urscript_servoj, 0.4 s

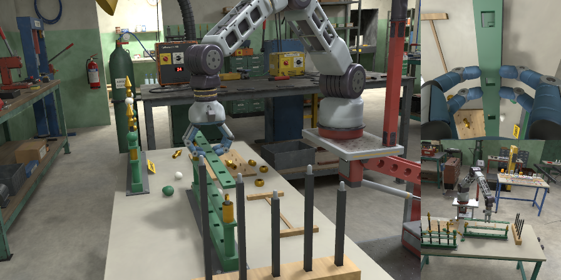R joints -29 41 82 0 57 30, 846 319 200, 0 1 -100, 100 -1 0, 24, tips 18 -21 130, 18 19 130, -18 20 130, -18 -20 130. Torso joints 406. Base. Camera 1012 1269 505, -17 -95 -26, -98 19 -5
servoj([-0.5135, 0.7118, 1.4297, 0.0086, 0.9957, 0.5174])
rq_move(206)
set_thumb([0.018, -0.021, 0.130])
set_index([0.018, 0.019, 0.130])
set_middle([-0.018, 0.020, 0.130])
set_ring([-0.018, -0.020, 0.130])
set_torso([0.406])
set_base([0.000, 0.000, 0.0000])

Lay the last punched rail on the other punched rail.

servoj([-0.5101, 0.7328, 1.4202, 0.0088, 0.9851, 0.5074])
rq_move(236)
set_thumb([0.018, 0.000, 0.116])
set_index([0.018, -0.012, 0.106])
set_middle([-0.018, -0.012, 0.106])
set_ring([-0.018, 0.012, 0.106])
